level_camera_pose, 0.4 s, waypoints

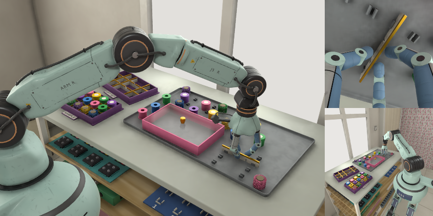R 241 708 895, 0 100 1, 67 0 74, 22, tips 0 -19 147, 16 9 147, -17 10 147. Base. Camera 737, -1 52 86, 100 2 0
R560677474500600501567500574022t500500500i500500500m500500500 B500500500

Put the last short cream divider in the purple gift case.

R560677474500600501567500574012t500505500i496497500m505497500
